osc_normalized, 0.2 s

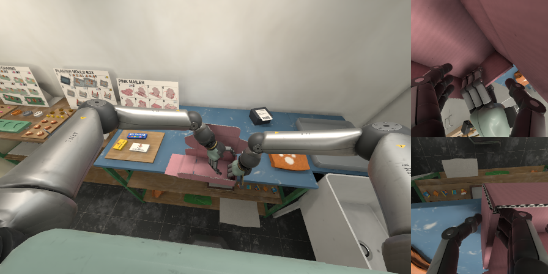R 483 -121 851, 18 5 -98, -2 100 5, 5, tips 0 -3 144, 23 22 146, 0 20 146, -23 20 146. L 511 -55 913, -3 -50 -87, 63 -68 37, 99, tips 0 59 145, 23 -58 146, 0 -57 147, -23 -57 147. Base. Head 6 49. Camera 134 8 1539, 65 7 -76, 10 -99 0

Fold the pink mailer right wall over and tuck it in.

[-0.015, -0.003, -0.003, -0.013, -0.002, 0.018, 1.00, 0.000, 0.000, 0.000, 0.000, 0.000, 0.000, 0.000, 0.000, 0.000, 0.000, 0.000, 0.000, 0.000, 0.000, 0.000, 0.000, 0.000, 0.000, -0.57, 0.000, 0.000, 0.000, 0.000, 0.000, 0.000, 0.000, 0.000, 0.000, 0.000, 0.000, 0.000, 0.000, 0.000, 0.000, 0.000, 0.000]
